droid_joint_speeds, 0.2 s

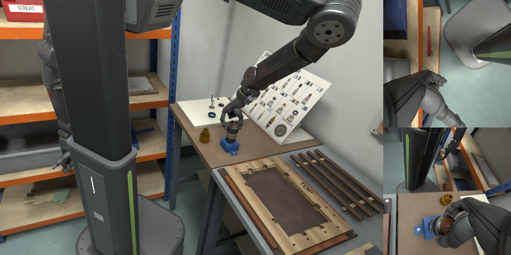R joints 40 78 -100 116 66 -31 -51, 231 -314 898, 0 -30 -95, -2 95 -30, 38, tips 11 14 105, 20 64 105, 5 64 105, -8 35 48, -18 34 43. L joints -25 9 -8 32 10 -25 11, -111 273 625, -81 -5 -58, -56 -18 81, 81, tips 13 10 103, 18 -89 104, 3 -90 105, -11 -90 102, -24 -88 86. Torso joints 926. Base. Camera -521 -512 1375, 75 37 -55, 49 -87 9

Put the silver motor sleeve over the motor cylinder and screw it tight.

[-0.71, 0.12, 0.54, 0.15, -1.85, 0.24, 3.46, 0.71, 0.000, 0.000, 0.000, 0.000, 0.000, 0.000, 0.000, 0.000, 0.000, 0.000, 0.000, 0.000, 0.000, 0.000, 0.000, 0.00, 0.00, 0.00, 0.00, 0.00, 0.00, 0.00, 0.00, 0.000, 0.000, 0.000, 0.000, 0.000, 0.000, 0.000, 0.000, 0.000, 0.000, 0.000, 0.000, 0.000, 0.000, 0.000, 0.000, 0.000, 0.000, 0.00]
